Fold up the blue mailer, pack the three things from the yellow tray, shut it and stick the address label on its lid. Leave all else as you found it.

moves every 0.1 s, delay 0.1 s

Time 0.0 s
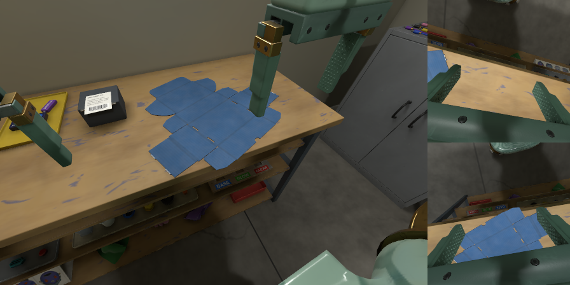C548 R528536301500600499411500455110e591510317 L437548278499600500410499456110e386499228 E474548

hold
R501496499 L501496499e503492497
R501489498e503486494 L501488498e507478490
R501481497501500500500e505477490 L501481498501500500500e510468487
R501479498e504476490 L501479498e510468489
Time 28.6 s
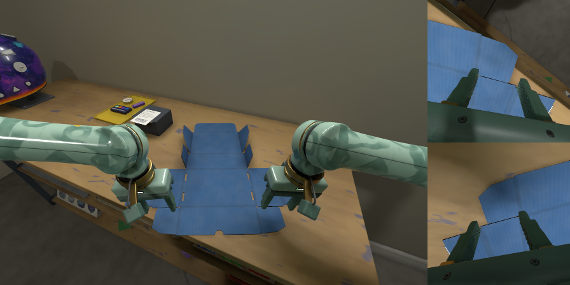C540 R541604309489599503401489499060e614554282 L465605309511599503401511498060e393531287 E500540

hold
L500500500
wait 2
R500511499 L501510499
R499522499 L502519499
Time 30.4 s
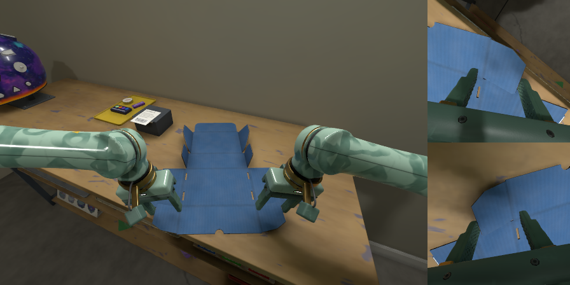C540 R537605309478597503403478498062e615558280 L469606309521598504402521499062e391535287 E500540

R485484499500500511500 L515484499500500488500
R484486499499500511487 L515486500500500489487
R482489499500500508500 L517489500500500492500
R479493498500500506488 L521493499500500494488
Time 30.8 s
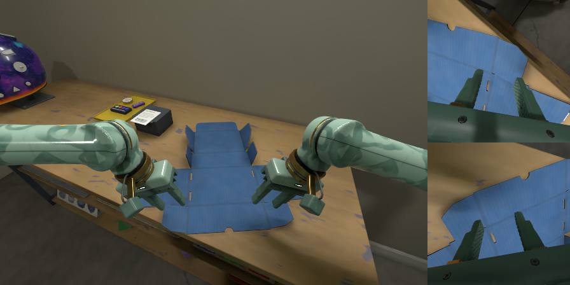C540 R531599309464593503407464499048e616558278 L475600309535593504407536498048e388536284 E500540

R477501499500500505500 L523501500500500495500
R476510499500500505494 L523509500500500495494
R478515499500500506500 L522514500500500494500
R481517499500500506500 L519516500501500493500
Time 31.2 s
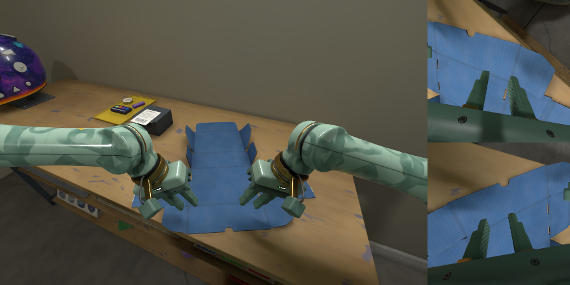C540 R521601308457590502410457498030e611561282 L485602309542591504409542498030e393538288 E500540

R485518499500500506500 L515518500501500494500
R490515499500500505500 L510515500500499496500
R496497500501500501500 L504497499500500499500
R501478500501500497500 L499478499500500503500
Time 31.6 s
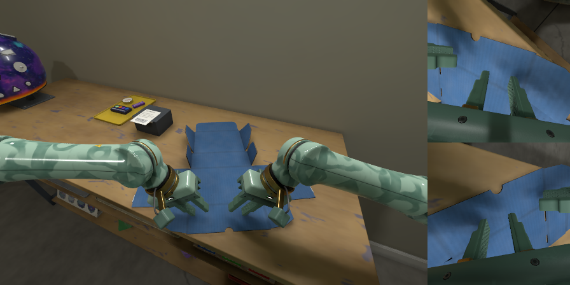C540 R515607308450587502413450499030e608569281 L491608309549587504413549498030e395546290 E500540

R505469499500500493500 L495469499500500506500
R511469501500500491506 L490470501500500509506
R527474510500500490500e505474504 L473476510500500511500
R543482520500500489507 L457483519500500511507
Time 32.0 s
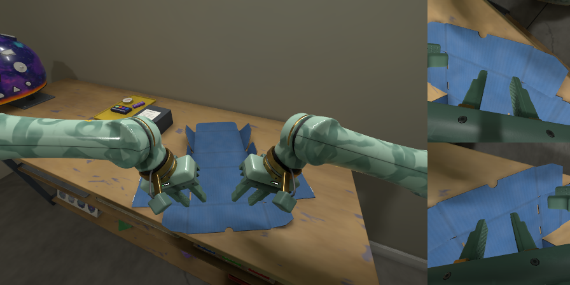C540 R519595309460592503408460498036e608559286 L487596310540592504408540499036e396536291 E500540

R552491526500500489500 L447490524500500510500
R556497529500500490507 L443496528500500510507
R558499531500500490500 L442499529500500510500
R558501530500500490507 L442502528500500509507
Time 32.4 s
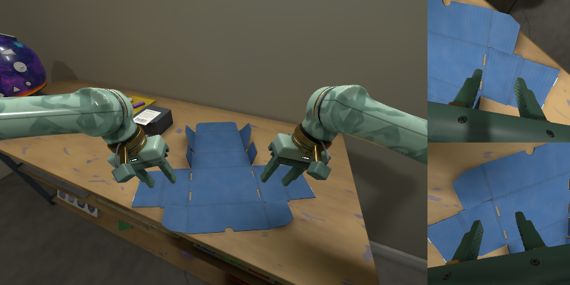C540 R542591321474597503403474498050e614551282 L464592321525597504403526498050e389531284 E500540

R553510527500500491500 L446510526500500509500
R544520522500500491503 L455520522500500509503
R528529513501500493500 L472528513500500507500
R511531505501501496500 L488531504500500505500
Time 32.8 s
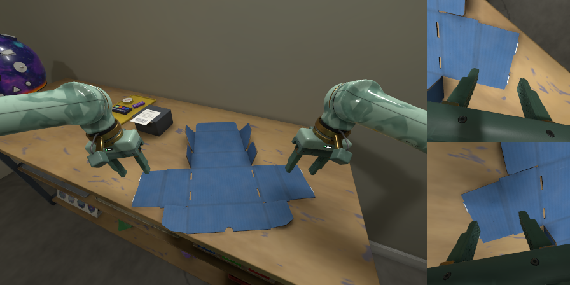C540 R562597332487599503401487498060e618550278 L443598331513599504401514498060e384533280 E500540

R503520500 L497520500e502506503
R501507499500500499500 Le501500501
R500500499 L500500499
hold
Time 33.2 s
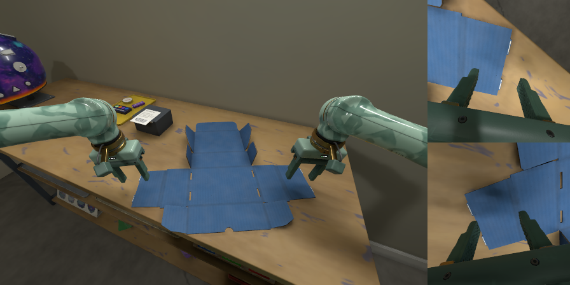C540 R564604332489599503401489498060e618554277 L442605331511599503401511498060e384536281 E500540

hold
hold
R489495488500499501500 L512496491500499499500
R478491475500498502500 L524492481500499498500
R469487463500498502500 L535487472500499497500
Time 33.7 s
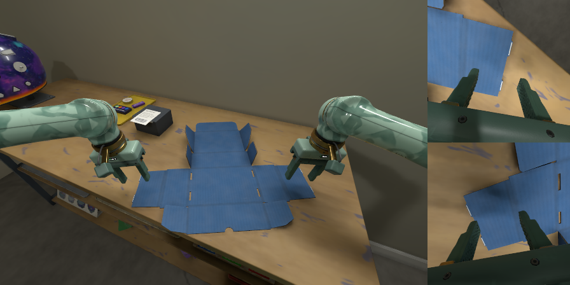C540 R562603330489599503401489498060e618554277 L444604330511599503401511498060e385535281 E500540

R464487459500498503500 L543485467500498496500
R470497466500498503500 L547485465500498495500
R481509477e498510500 L545488466500499495500
R491509489499499501500 L534499474499499497500
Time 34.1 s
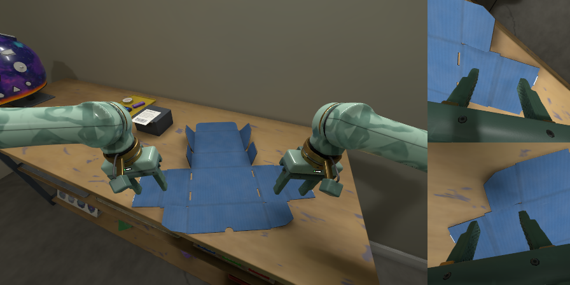C540 R548599315485599503401485495060e618552277 L461598317516599505401517495060e388531284 E500540

L522509483499499498500
L510509492
R499499499 L503503497
L500500499500500499500
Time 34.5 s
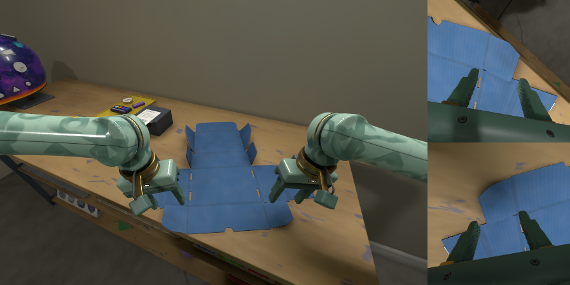C540 R546602312484599502401484494060e618555277 L472600309519598505402520494060e393531288 E500540

hold
hold
R501510500 L499510500
R501520501 L499519499500500501500
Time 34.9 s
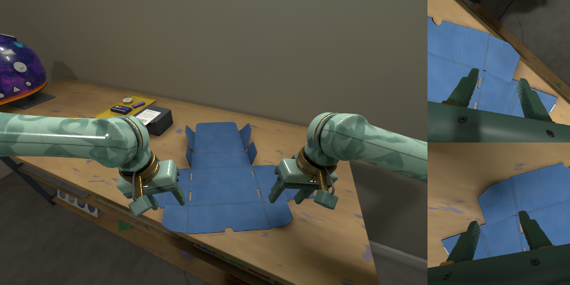C540 R546602312484599502401484494060e618555277 L472600309520598505402520494060e393531287 E500540

R500522501 L501521499
R497518499 L504518500
R494509498 L507509500
R492501499 L508501500
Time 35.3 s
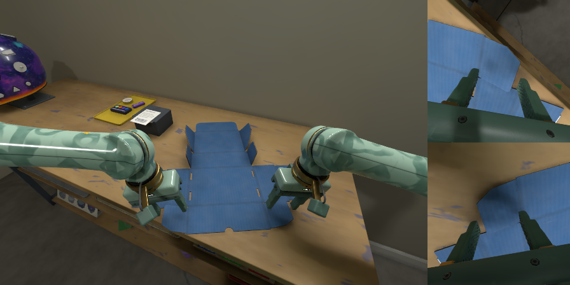C540 R545610312484599502401484494060e617560277 L472609309519598504402519494060e394536289 E500540

R493496499501500502500 L507496500500500499500
R495493499500500503500 L505494500500500497500
R494489499499500505500 L506491500501500495500
R491485499499500508500 L507489500501500494500
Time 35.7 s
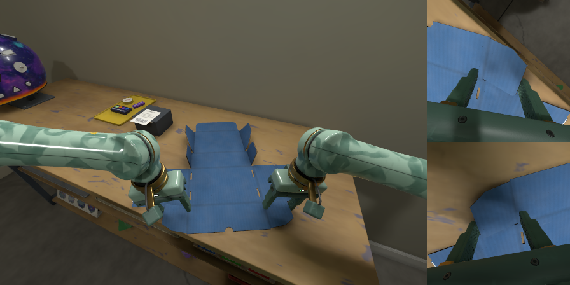C540 R543610312483598503402483494061e616560278 L475608309520598504402520494061e395536290 E500540

R488482498500500510500 L509487500500500493500
R487480498500500511500 L510486500500500491500
R486481499499500512500 L512485500501500490500
R486484499499500511488 L514485500501500490488
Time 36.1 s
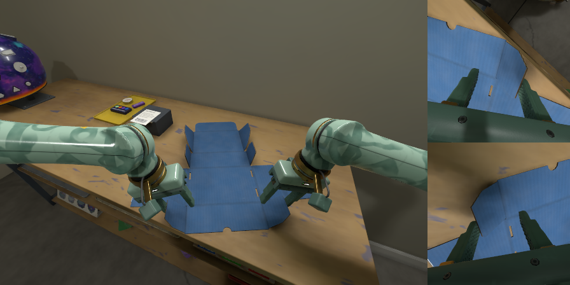C540 R539602312470596502405471495060e618558276 L478603309530595505405530494060e393536288 E500540

R486490498500500506500 L515489500
R484495498500500503484 L515495500500500497488
R480503498500500503500 L519503501500500497500
R478510498500500504494 L522510501500500496494
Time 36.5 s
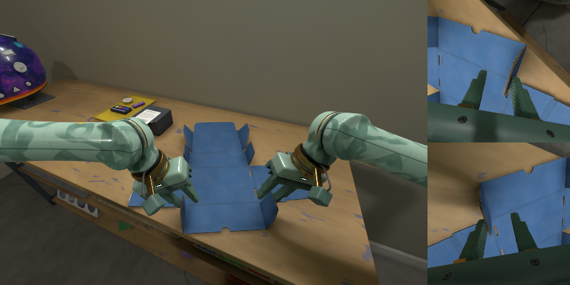C540 R533598312461592501408461495036e617559277 L484599310539592506408539494036e394537289 E500540

R478515498500500506500 L522514501501500494500
R480517499500500507500 L519517500501500493500
R485518499500500506500 L515518500501500494500
R490516499500500504500 L510515500500500496500
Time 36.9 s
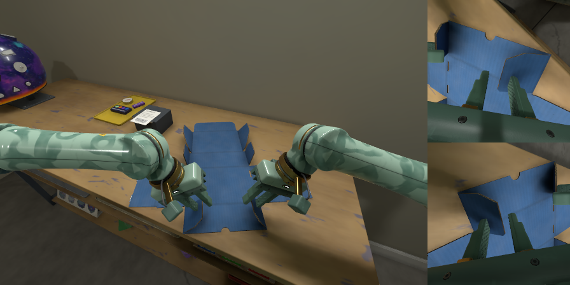C540 R523604311454589501412454495030e613565279 L494604310546589506411546495030e399543292 E500540

R496498499500500501500 L505498500500500499500
R501478499500500497500 L500479499500500503500
R505468500501500494500 L495469499500500506500e503468502
R510469502501500491505 L489469500500500508505
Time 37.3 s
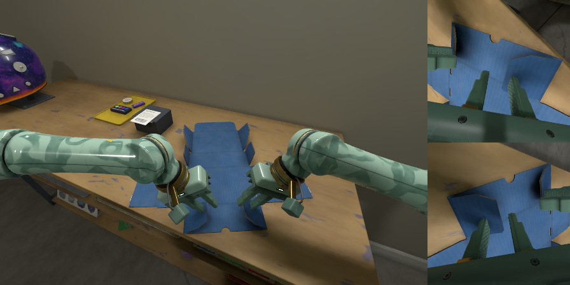C540 R521603311452588501412453495030e611565280 L496604310547588506412547495030e400543293 E500540

R525475511500500490500 L473475508499500510500
R541482522500500489507 L456483517499500511507
R551491529501500489500e512486493 L446491523499500511500
R555497531501500490507e511492491 L442497526499500510507
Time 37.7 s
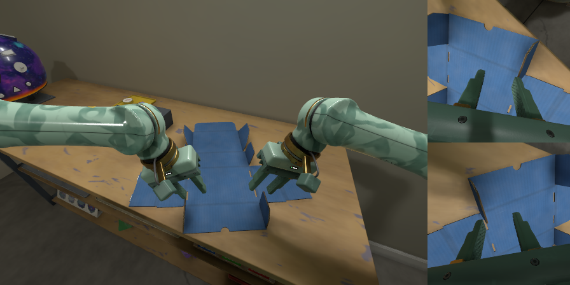C540 R532592316466594501406466495042e613554282 L485593314534594506406534494042e397531291 E500540

R556499532500500491500 L441499527500500510500
R556500533500500491508 L441501526500500510508
R551510529501500490500 L446510523499500509500
R543521524501500491500 L454520519499500509500
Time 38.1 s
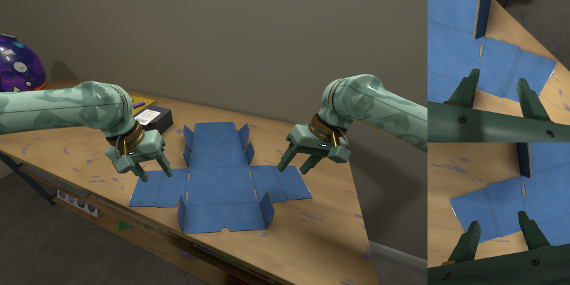C540 R556592330479598502402479494057e617550279 L459592325520598505402521494057e388530284 E500540

R527529514501500493500 L471529511500500507500
R511530505501500495500 L488530504501500505500
R503520500 L496519500
R501507499500500499503 L499506499500500501503
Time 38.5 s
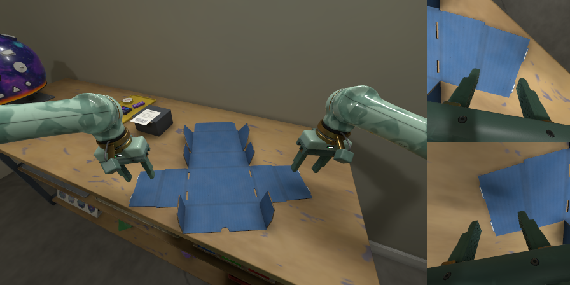C540 R568602337489599502401489494057e617554278 L446603331511599504401511495057e386535283 E500540

hold
hold
hold
hold
R495511499 L496512500
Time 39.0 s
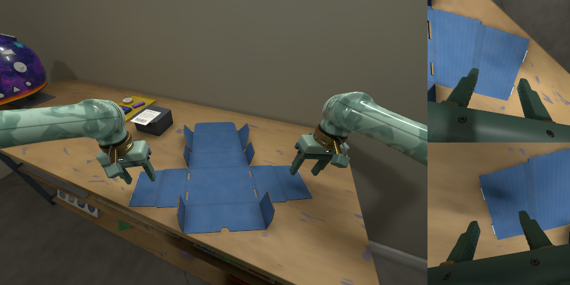C540 R568604337489599502401490494060e617555278 L446605330510599504401510495060e387535283 E500540

R491522498500501500500 L492523501
R492522499 L495524501
R495516499 L500517500
R495509499 L506508499
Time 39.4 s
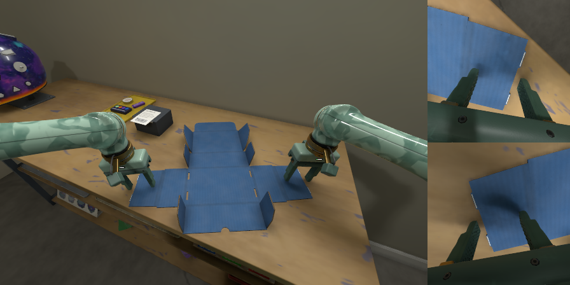C540 R565612336489599502401490495060e616558278 L444613331510599504401510494060e386540283 E500540

R492502499 L509505500
R492501499500500501500 L509503500
R495498500500500502500 L509500499500500496500
R497490501500500508500 L507492500501500490500
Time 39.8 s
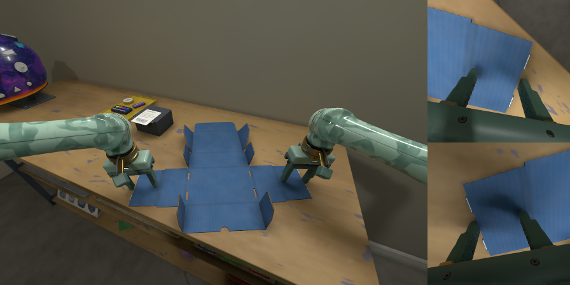C540 R563613336490599503401490495061e615559280 L446613331508600504400508495061e388540285 E500540

R497482500500500514494 L505484500501500485493
R494477498499500517500 L506477499501500482500
R490476498499500519483 L510475499501500480483
R488479499499500520500 L512478500501500480500
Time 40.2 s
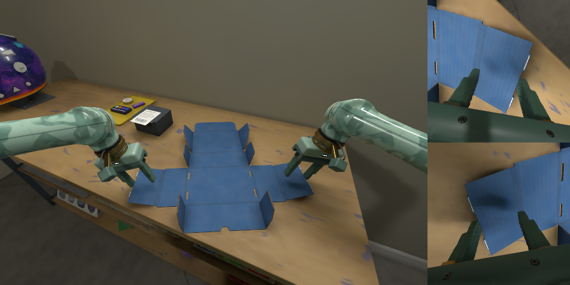C540 R564605337474596502404474496048e618558277 L446607331526596505404526495048e383541279 E500540

R484485498498499520482 L516484500501500480482
R485494499499499515500 L515492500501500485500
R486504499499500509486 L514503500500500491486
R490512499 L511511500
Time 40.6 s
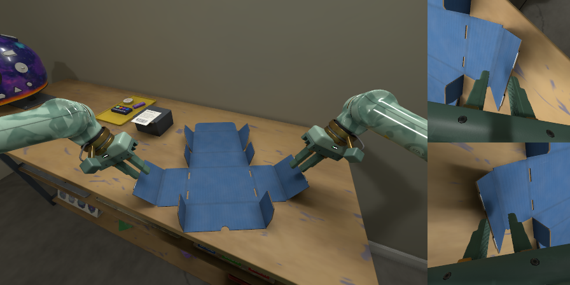C540 R561598337454589502411454495017e620558274 L449599332545589507411546496018e378542274 E500540

R493520499499500503484 L508519500499500497483
R493521499 L508520500
R493522499
hold
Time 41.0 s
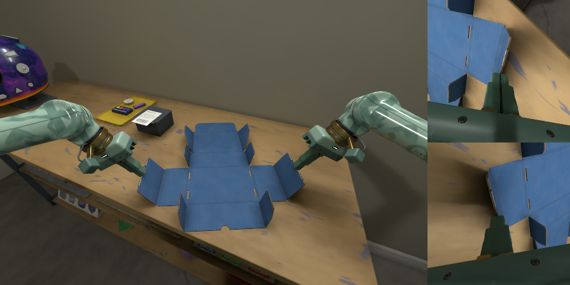C540 R561598338451587503413451495000e621559274 L448599333548587507413548496001e377543274 E500540

L511519500
hold
hold
R497512500 L506510500
R504505500 L499504501
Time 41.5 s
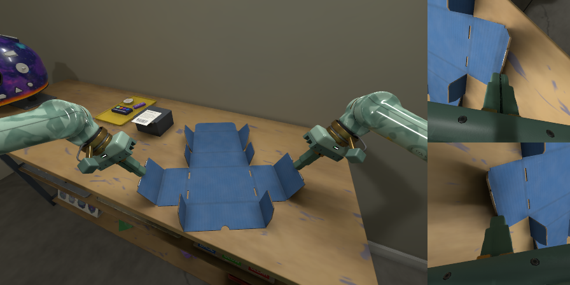C540 R561597338451587503413451495000e621559274 L448599333548587507413549496000e377543274 E500540

R510507500 L493507501
R514510500500500499512 L487510501501500501512
R515509500500500497500 L485509499501500503500
R513505500500500495527 L488505499500500505525e499494498
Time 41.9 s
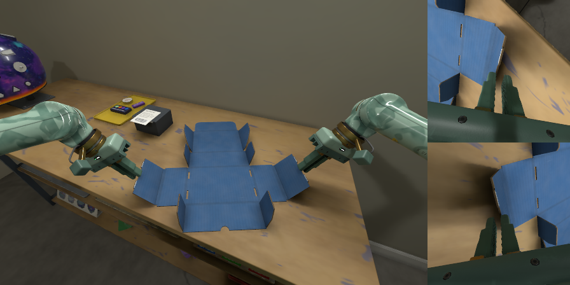C540 R566600336452588501412452496012e622558271 L443601331547588505412547496012e375544271 E500540

R504498500501500492500 L497497500500500508500
R495491500501501491524 L506491500500500509524
R490489499500501491500 L510490499499500509500
R490490499500500491500 L510491500499500509500
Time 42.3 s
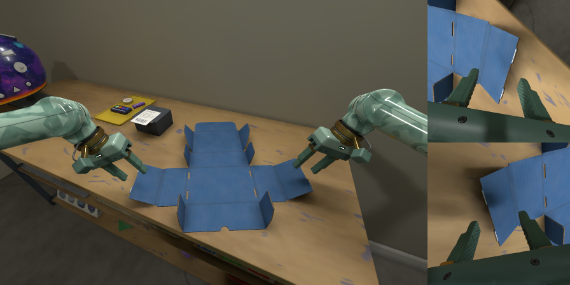C540 R567599337462593502407463496060e621557272 L443600331537593505407537496060e377541272 E500540

R494494499 L506494500
R498498500500500498500 L502498499500500502500
hold
hold
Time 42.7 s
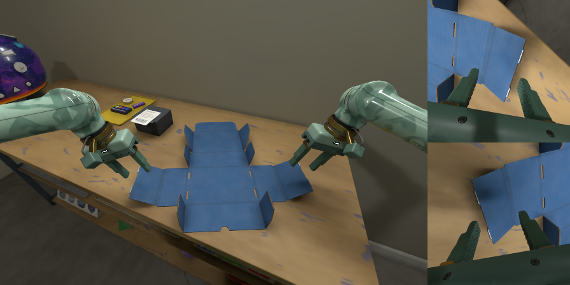C540 R565596337469595502405469496060e620554275 L445597331530595505405531495060e380537276 E500540

hold
hold
R500501499
L500501499
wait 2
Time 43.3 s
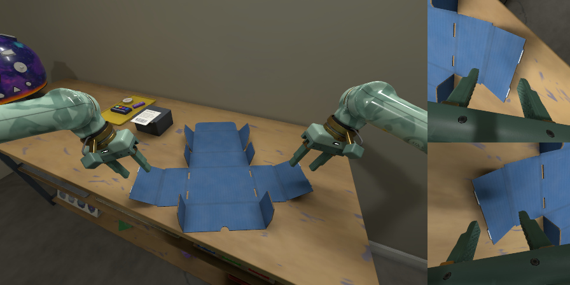C540 R565597336469595502405469496060e619554275 L445598331530595505405531495060e380537276 E500540

hold
R499509499500500504500 L502510501500500497500
R497518499500500507500 L503519501500500495500
R494520500500500505500 L505521501500500496500
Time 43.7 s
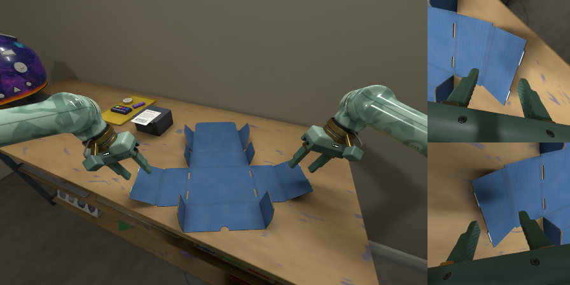C540 R564599336466594502406466496060e620555275 L446601332533594505406533495060e380539276 E500540

R491515499500500502500 L507516501
R490506499500500501500 L509506500501500499500
R491497499500500503486 L510497499501500497486
R493491499500500507500 L508490499501500492500
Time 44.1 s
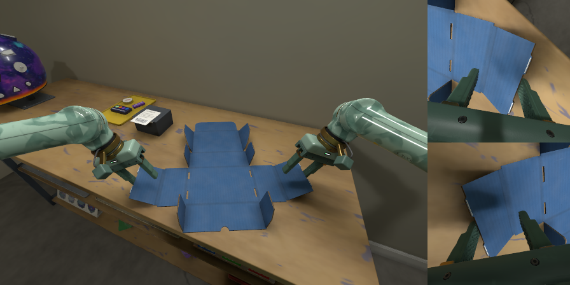C540 R561604336462592501408462496059e619559274 L449606332536593505407537496060e380543277 E500540

R494490499500500510483 L507487500500500488471
R495493500500500508500 L505491500500500491500
R496498499500500504486 L504497500500500496486
R499503499 L501503499
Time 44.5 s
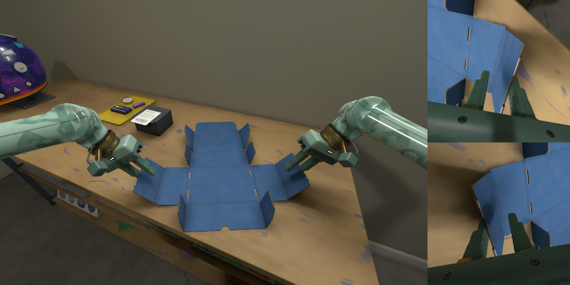C540 R558601336452588501412452496018e620560273 L452602332548588506412548496017e379544275 E500540

R503507499 L498506499
R503505500 L497505499
hold
hold
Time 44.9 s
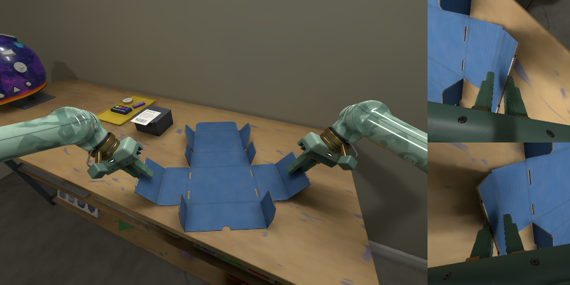C540 R559603336451587501413451496016e620561273 L451604332548587505413548496016e378545274 E500540

R500500499500500500484 L500500500500500500484
hold
hold
hold
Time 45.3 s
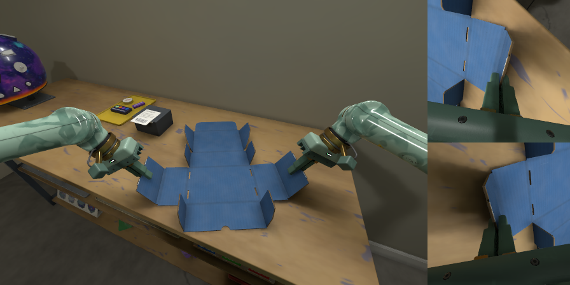C540 R558603336451587501413451496002e620561273 L452604332549587505413549496002e379545275 E500540

hold
hold
R501490500500500498500 L499490500500500502500
R498479500500500496500 L502480500500500504500
R492470499500500493500 L509471499500500507500
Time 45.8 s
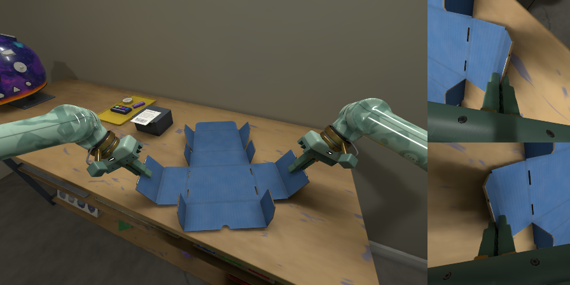C540 R558600336452587501413452496002e620560273 L452601332548588505413548496002e379544274 E500540

R483467498500500491500 L517467499500500509500
R471467498501500489500 L528467500500500511500
R463469498501500487500 L537470501499501513500e537466530
R459476498500500486500 L541477501499501514500
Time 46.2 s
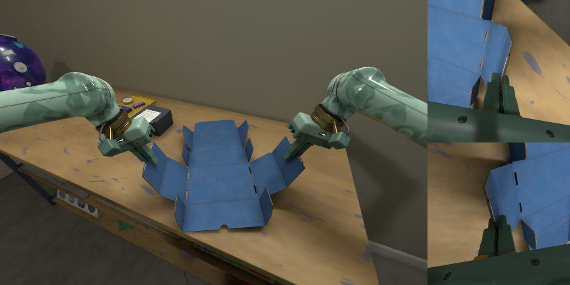C540 R550587336467594502406467496002e616552280 L460588332533594505406533495002e385535281 E500540

R459484497501500486500 L542485500499501514500
R463491497501500488500 L537492500499500512500
R473496498501500492500 L527497499500500508500
R498500500501500501500 L502500499500501499500
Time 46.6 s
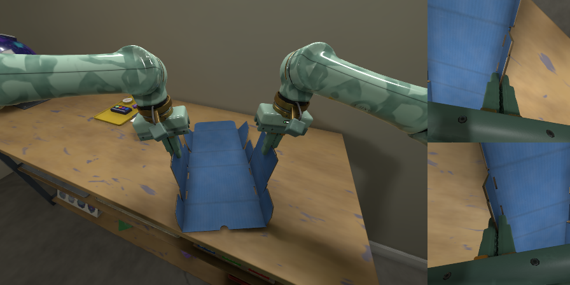C540 R534581335487599502401487495002e601541293 L476582333513599504401513495002e406522293 E500540

R521500501500500510522e525517485 L479499498501501490522
R529497500499501514500 L471497497500500486500
R525493500499501513508 L475493498500500487520
R512484500500500505500 L489484499500500496500
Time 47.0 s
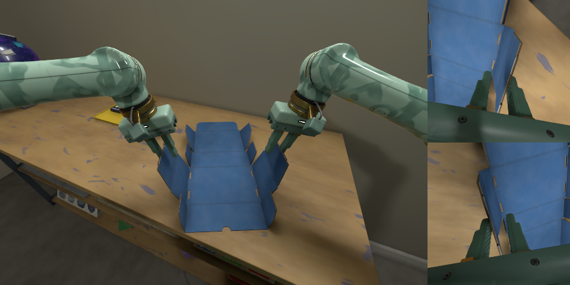C540 R542580335474597502404474496030e606544289 L468581332526597505403526495030e397525289 E500540

R498477500501500495514 L501477502500500504508
R483478499501500489500 L505479518504498506500
R471486499500500487515 L502489536510496502504
R463500500500500489500 L498504549514495496500
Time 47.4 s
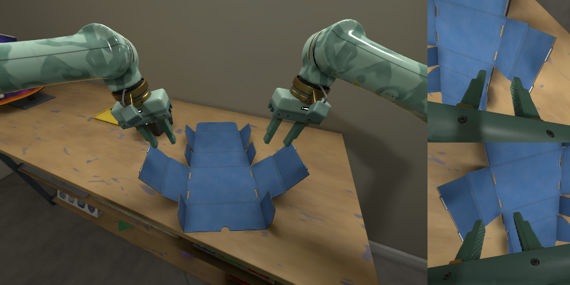C540 R538572335481598503402481496057e605539290 L468573338523597510403524495042e397522289 E500540

R459511500501500491515 L494515557516495492504
R458517499501500493500 L494520559517495490500
R460519499501500493510 L496522556517495491500e502528506
R466526499501500494500 L502528546513496493500e509525508
